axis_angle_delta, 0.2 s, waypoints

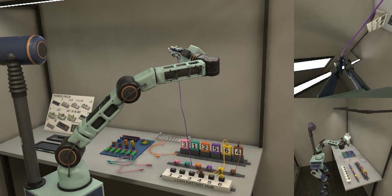R 558 -175 1497, 36 92 17, -52 35 -78, 6. Base. Camera -613 -987 1644, 74 63 -26, 64 -77 -6

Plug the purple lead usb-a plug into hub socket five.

position: -0.2 2.0 -2.6; rotation: -1.00 0.03 0.05 2.0; gripper: 0.0
base: 0.0 0.0 0.0
